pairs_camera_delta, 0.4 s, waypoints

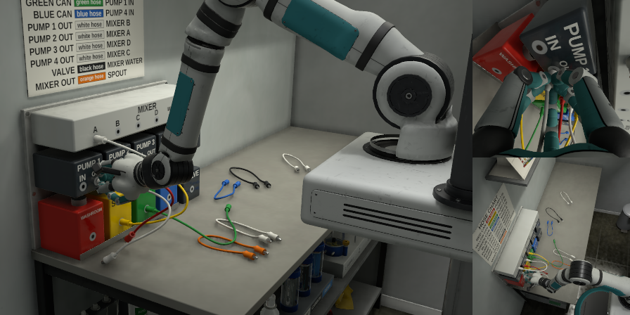R -309 58 1317, -70 14 70, 59 -43 68, 11, tips 0 -13 145, 11 -4 144, 6 9 144, -9 14 145, -17 -6 146. Base. Camera 641, 3 -96 -29

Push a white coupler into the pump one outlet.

position x=-10 y=-5 z=+4 rotation rx=+0.1 ry=+0.0 rz=+0.2 grip=-11 thumb thumb_x=+0 thumb_y=+1 thumb_z=-1 index index_x=-3 index_y=+1 index_z=-1 middle middle_x=-2 middle_y=-3 middle_z=-1 ring ring_x=+3 ring_y=-5 ring_z=-3 little little_x=+8 little_y=+3 little_z=-3 | base forward=+0 left=+0 turn_left=+0.0
